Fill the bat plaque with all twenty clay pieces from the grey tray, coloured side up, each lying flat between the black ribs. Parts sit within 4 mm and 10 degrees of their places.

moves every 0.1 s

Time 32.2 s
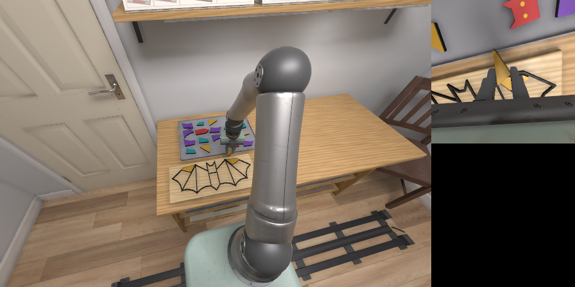C550 R518669374498600496600503508022e530538326 E486550

R504502449500474500500
R503505461500484500500
R502508474499493500500
R500507487
hold
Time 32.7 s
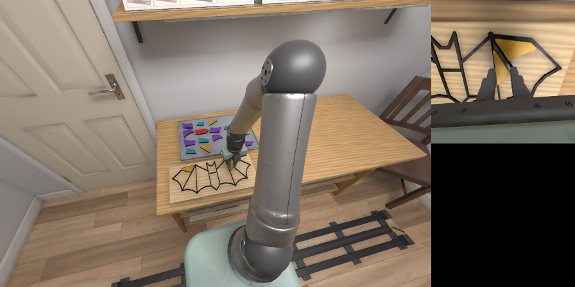C550 R519671359498600495596503528022e531534319 E486550

R500500500500500500500
hold
hold
R500502500
R501505500
R501507500
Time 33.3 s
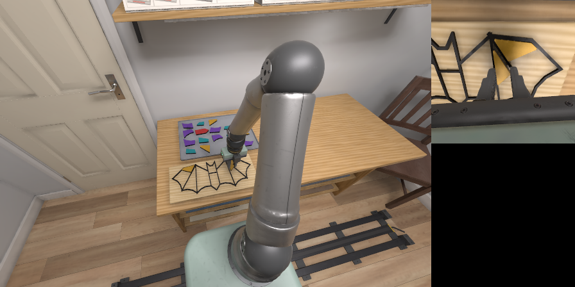C550 R519673359498600495596503528022e531534320 E486550

R500508501
R499506502
R498504502
R499503502
R500501501
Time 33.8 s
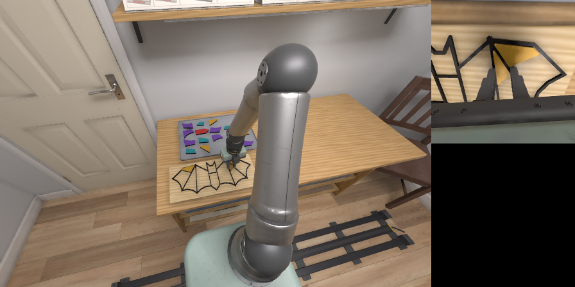C550 R518675359499600495596503528022e530536323 E486550

hold
hold
R500500500500500500510
R500500500500500500505
hold
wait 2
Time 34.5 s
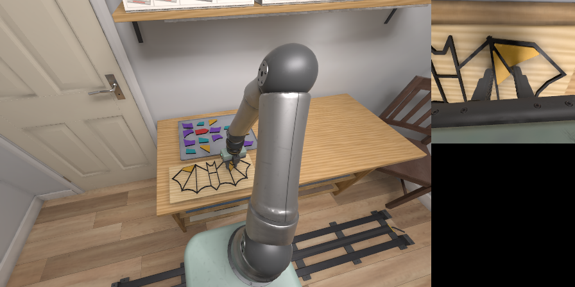C550 R518675359498600495596503528032e531536323 E486550

hold
hold
hold
R500496500
R500489500
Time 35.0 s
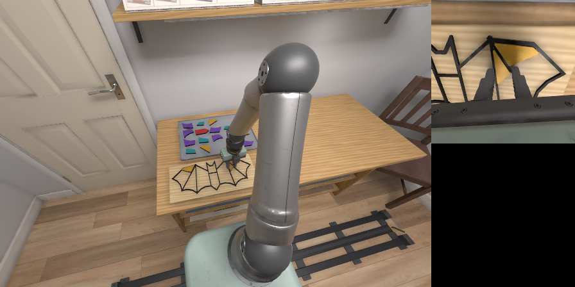C550 R518674359498600495596503528027e531536322 E486550

R496486506500497500513
R488488516500493500500
R478491528501485500500
R471495536501473500500
R467499542501465500500
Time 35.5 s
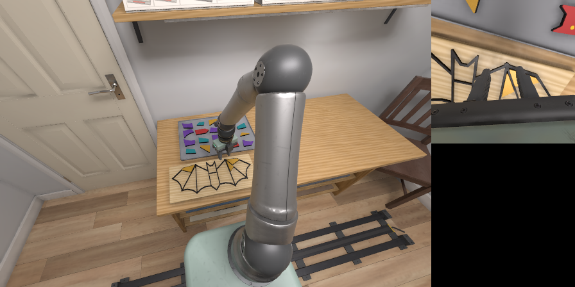C550 R508669373500600496582503557040e529537324 E486550

R465500545502462500500
R464500545502461500500
R464500545502461501500
R465501544502463501500
R467503541502466501500
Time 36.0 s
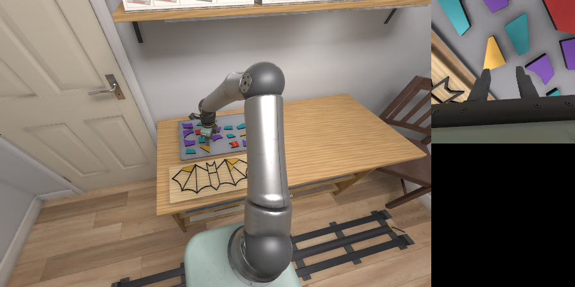C550 R488669398501600499523501597040e526551339 E486550

R472507534501474501500
R481511524501486501500
R490510513501495501500
R496505505
hold
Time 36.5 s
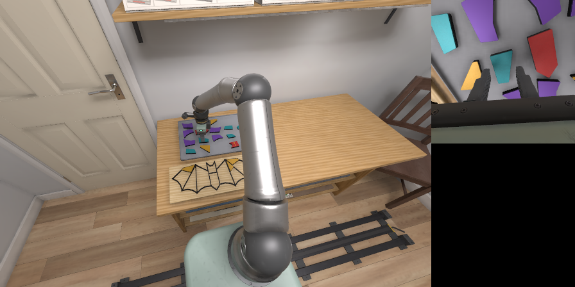C550 R481673407500600500504500600040e523561347 E486550

hold
hold
hold
R499507499
R499513499
R499512499
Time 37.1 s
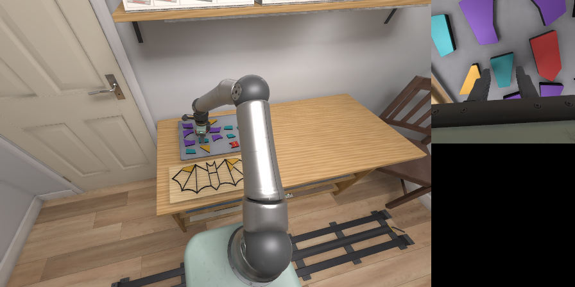C550 R481677407500600500504500600040e522563347 E486550

R500507500
hold
R500501500
R500500500500500500460
hold
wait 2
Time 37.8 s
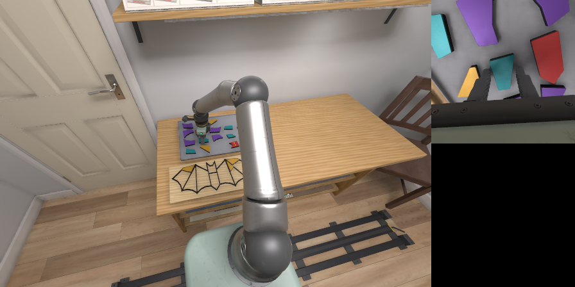C550 R481678407500600500504500600040e522564348 E486550

hold
hold
hold
hold
R500491500
R501483498500502500500
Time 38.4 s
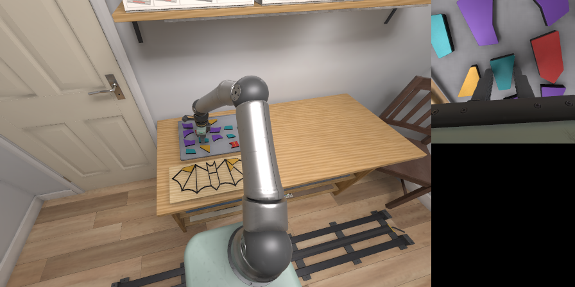C550 R481676407500600500504500600032e522563347 E486550

R506480489500510500500
R511482480500520500500
R512488477500530500500e502476482
R512495477499536500500
R512499478499539500500
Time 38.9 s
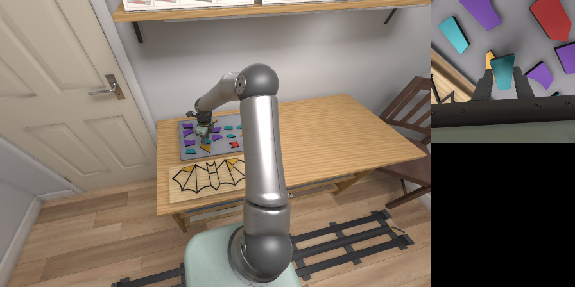C550 R485669398500600500539500592032e523551339 E486550

R511498478500540500500
R511499478500539500500
R512500478500539500500
R512500478499540500500
R512500477499540500500
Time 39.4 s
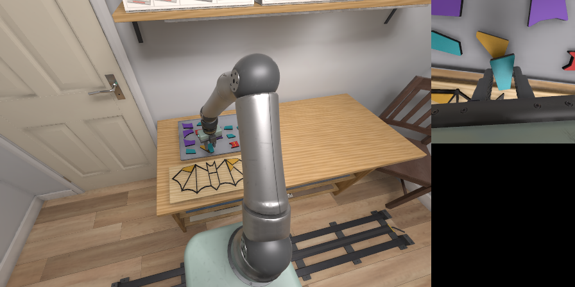C550 R492669386500600500592500540032e518542330 E486550

R512500477500539499500
R512499478500539499500
R512500478500540500500
R512500478500540500500
R511500478500539500500
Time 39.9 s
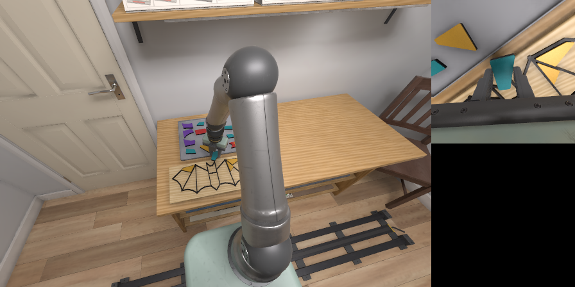C550 R498669373500600501593500464032e513536321 E486550

R511500478499539500500
R512500477499539500500
R512500477500539500500
R513501476500539500500
R513502476500537500500
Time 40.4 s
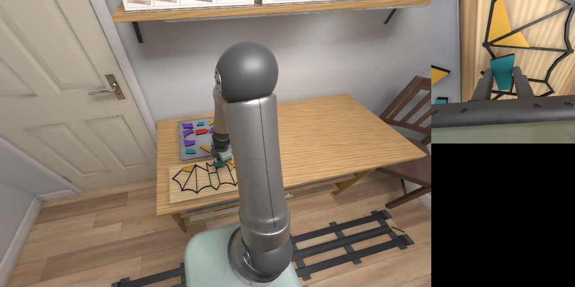C550 R506669359500600500537500407032e510532314 E486550

R512506477500526499500
R510508481500514499500
R506505490500506500500
R502501497
hold
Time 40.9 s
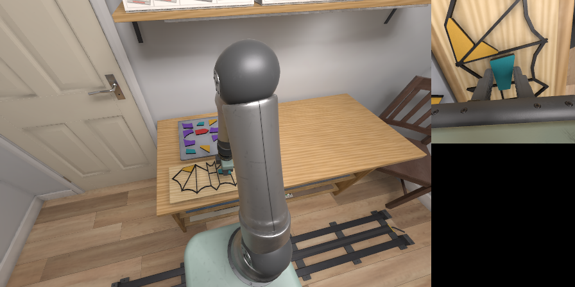C550 R510671351500600500510500400032e510531312 E486550

hold
R500500500
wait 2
R500503500
R500505500
R500507500
R500507500
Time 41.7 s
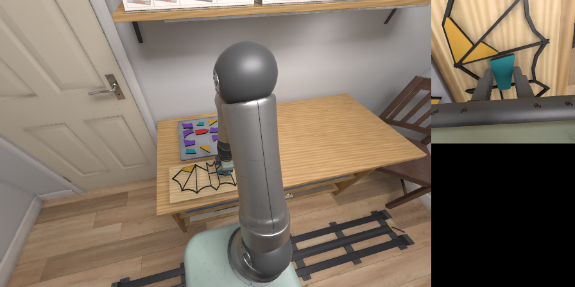C550 R510673351500600500510500401032e510532314 E486550

R500507501
R499505502
hold
hold
hold
R500500500500500500510
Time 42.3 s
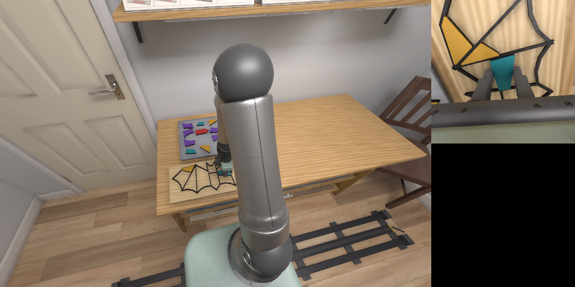C550 R510675352500600500510500401032e509534316 E486550

R500500500500500500505
hold
hold
R500497500
R500490500
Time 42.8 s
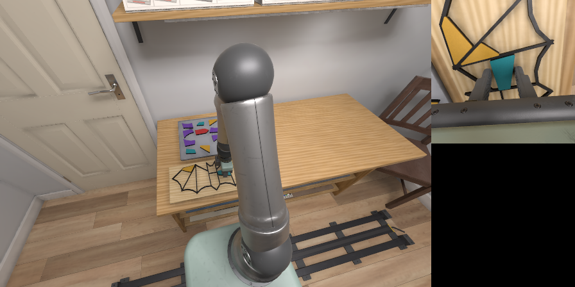C550 R510675352500600500510500401037e509533315 E486550

R499486507500499500525
R497487519500497500500
R495491533500491500500
R494495544500482500500
R493499551500475500500e506516526
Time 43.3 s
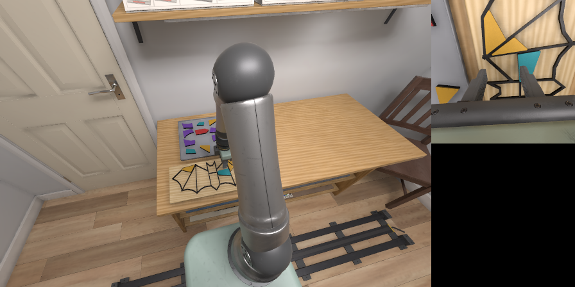C550 R508669365500600500525500403062e509534317 E486550

R492500555500470500500
R492500556500468500500
R491500557500468500500
R491500556500469501500
R491500556500468501500
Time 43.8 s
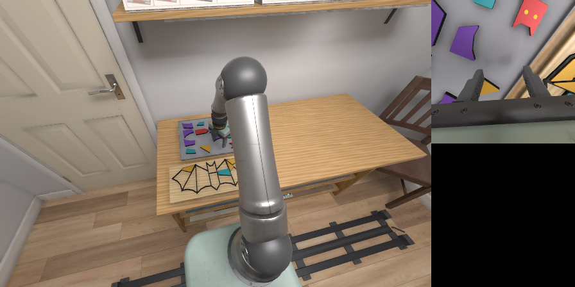C550 R503669396500600499575500434062e513546333 E486550

R492500556501468500500
R491500557501468500500
R491500556501469500500
R492501557501469500500
R492501554501472501500
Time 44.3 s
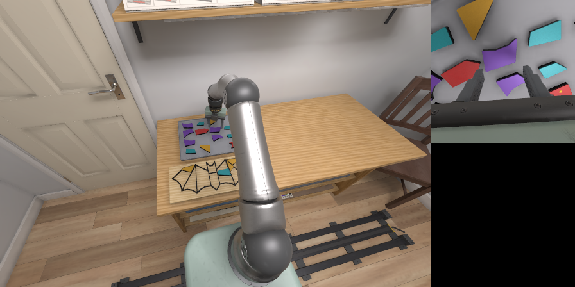C550 R499669424500600500599499484062e516568350 E486550

R492503548500478501500
R493505540501485500500
R495510529501492500500
R497510518501497500500
R498506509501499500500
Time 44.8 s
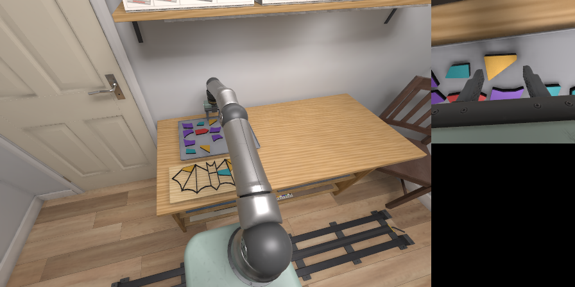C550 R496673446500600499599500515062e514596360 E486550

hold
R500500500
hold
hold
R499507500
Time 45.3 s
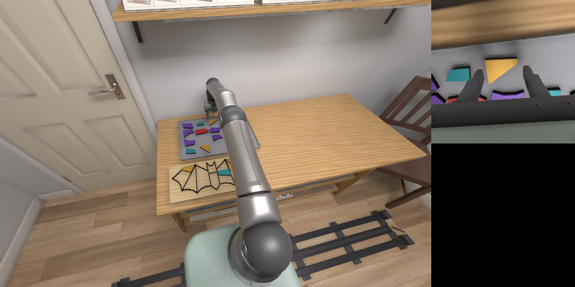C550 R496673447500600500599500515062e514597360 E486550

R498513499
R498512499
R500506500
R500503501
hold
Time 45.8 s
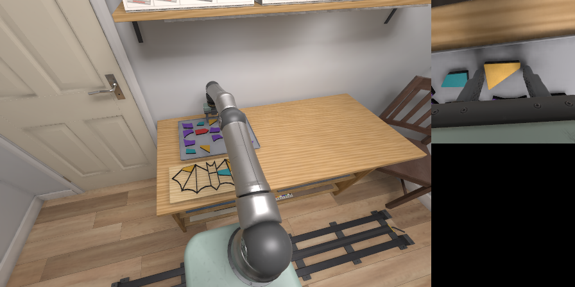C550 R495678447500600500599500515062e513600360 E486550

hold
R500500500500501500460
R500500500500501500460
R500500500500500500460
R500500500500500500490
R500500500500500500490
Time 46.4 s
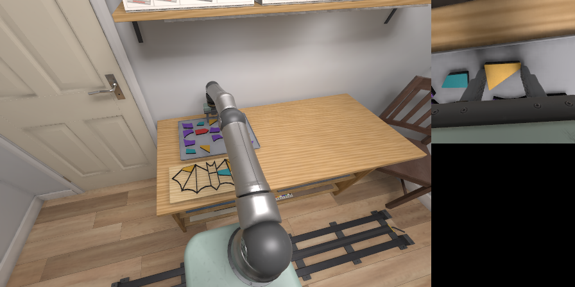C550 R495678447500600500599500514054e513600360 E486550

R500500500500500500490
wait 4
R500491500
R501483498
R502480488500505500500
R503482476500513500500
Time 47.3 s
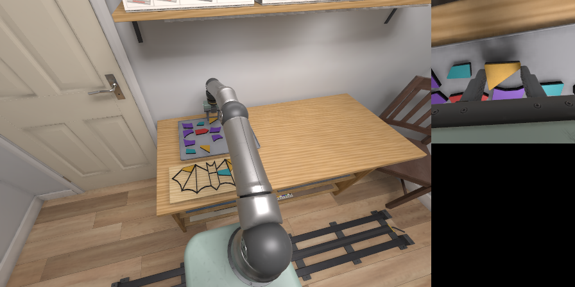C550 R496671443500600500600500509054e514592359 E486550

R504486467500524500500
R505493464499533500500
R505498464499537500500
R505500465500538500500
R505500466500538500500
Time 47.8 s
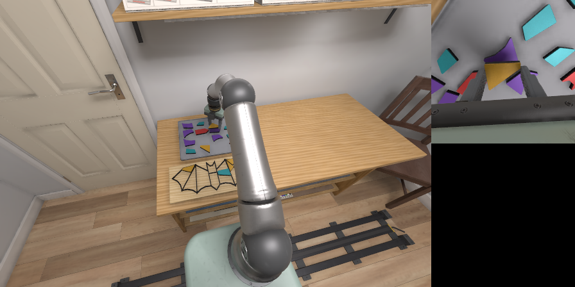C550 R498668424500600501584500446054e513565348 E486550

R504500467499538500500
R504500467499538500500
R505499466499538500500
R505499466500538500500
R504500467500538500500
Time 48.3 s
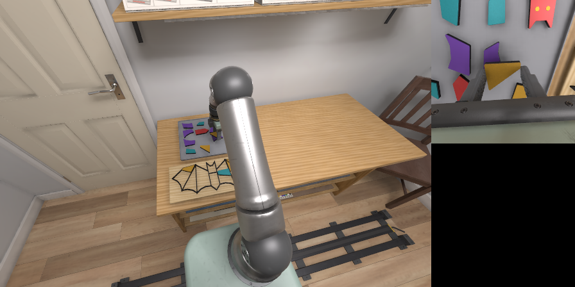C550 R501668405500600501526501404054e508552337 E486550

R504500467499538500500
R505500467499537500500
R505500467500537499500
R504500466500538499500
R504500466499538500500
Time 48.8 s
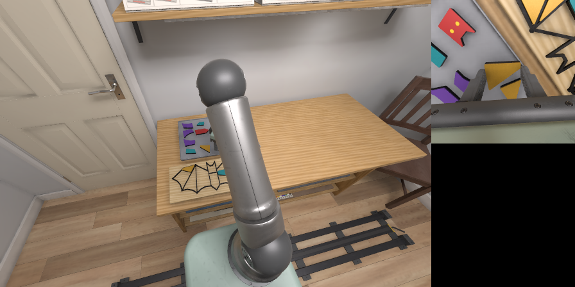C550 R503668387500600500455500411054e501544326 E486550

R505500467499538500500e494488482
R505500467500538500500
R504500466500537500500
R504501464499534500500
R505502463499530500500
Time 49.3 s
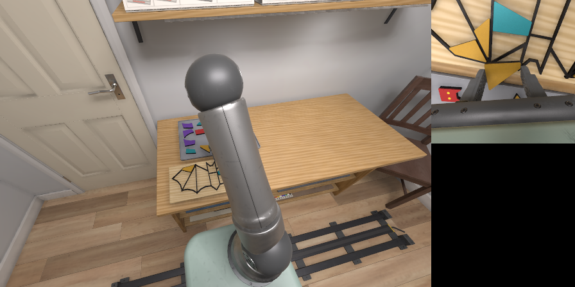C550 R506669368499600500408499460054e498537316 E486550

R505505469500520499500
R504508478500509499500
R501506489
hold
hold
hold
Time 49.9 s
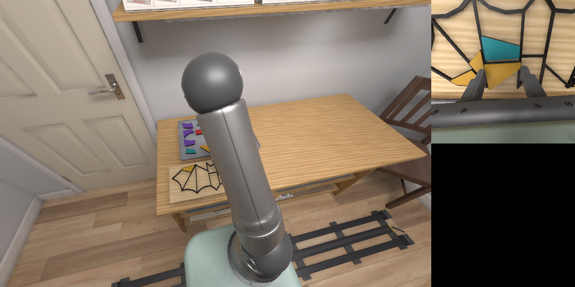C550 R507671360500600500404500472054e497536312 E486550

hold
R500502501
R500505501
R500505501
R500504500
hold
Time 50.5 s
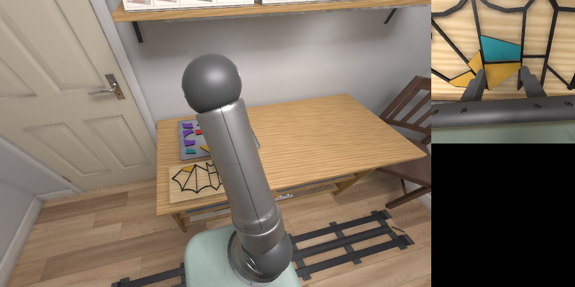C550 R507673360500600500404500472054e497537314 E486550

R500502499
R500502499
R500503500
hold
R500501501
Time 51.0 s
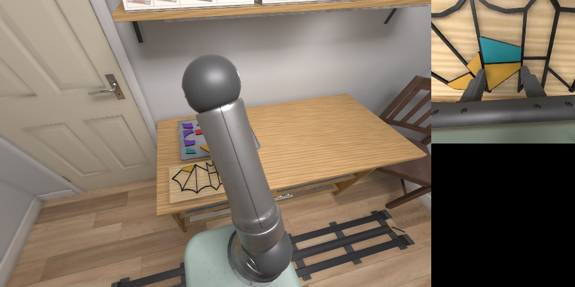C550 R507674360500600500404500472054e497537315 E486550

hold
hold
hold
R500500500500500500510
R500500500500500500505
hold
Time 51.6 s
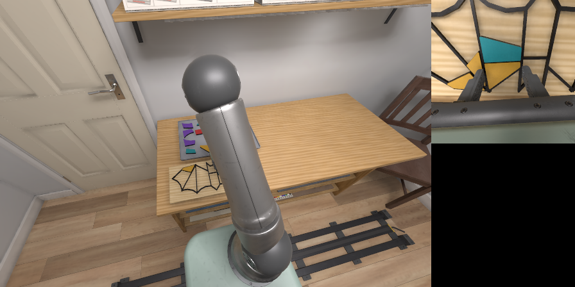C550 R507674360500600500404500472059e496537315 E486550

hold
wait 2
R500493500
R500486502500499500500
R502487514500494500500
R505492528500486500500
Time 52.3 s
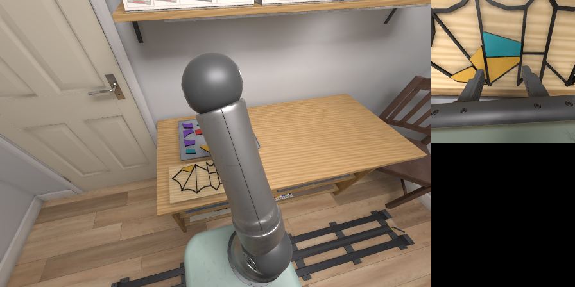C550 R507670363500600500405500468059e497536313 E486550

R506497534500475500500
R506499534500465500500
R506500534500461500500
R506500533500461500500
R506499533500461501500
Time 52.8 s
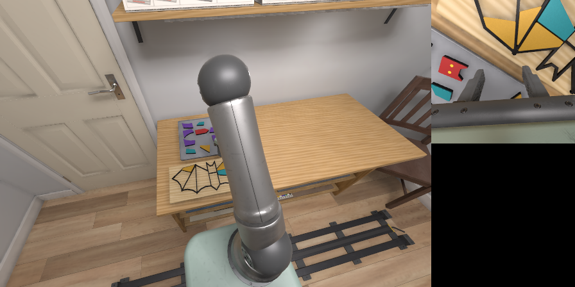C550 R510669381501600500442500418059e503541324 E486550

R506500533500460501500
R506500533501461500500
R505500532501461500500
R505500532500461500500
R506500533500461500500
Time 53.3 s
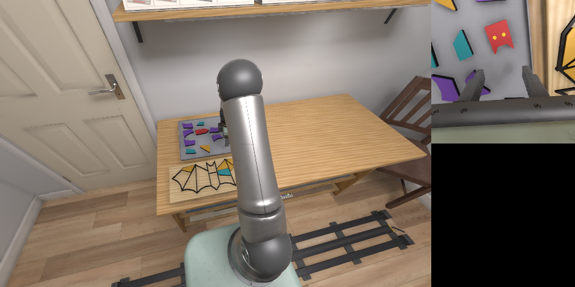C550 R514669399500600500514500401059e512547334 E486550

R506500533500460500500e522515519
R506500533500461501500e522517518
R506500533500461501500e518519518
R505501532500461500500e516520517
R506502534501462500500
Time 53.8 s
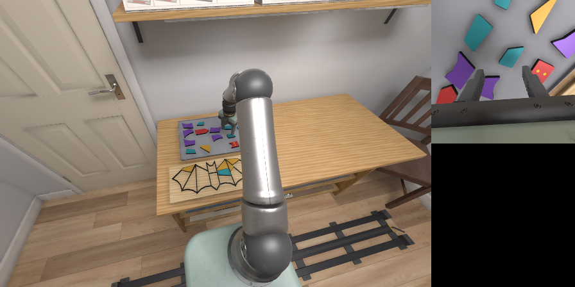C550 R517669417500600499579500438059e523558344 E486550

R507504535501465500500
R505508530500476500500
R503512521500488500500
R502509511
hold
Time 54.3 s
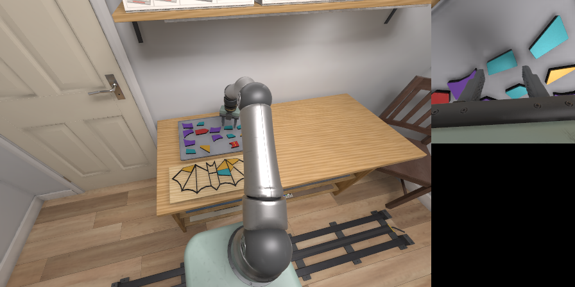C550 R520673431500600499596500472059e527571352 E486550

hold
hold
hold
R499507500
R499513499
R499512499
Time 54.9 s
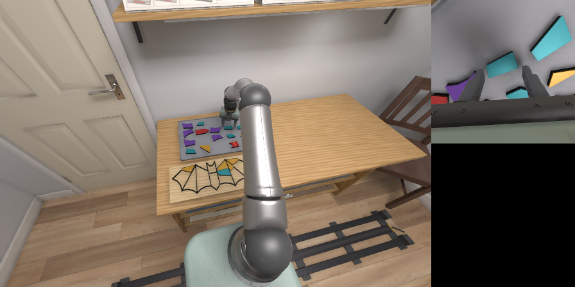C550 R519676431500600500596500472059e527572353 E486550

R500507500
hold
R500501500
R500500500500500500460
R500500500500500500460
